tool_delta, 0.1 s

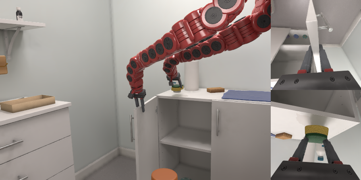R 280 235 1520, 32 66 67, -90 -1 43, 45. L 20 330 1278, 12 92 37, -92 -4 38, 19. Camera 1104, -1 16 99, 100 4 0

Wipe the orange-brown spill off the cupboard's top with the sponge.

R494499484500500500499 L500502500498500501495
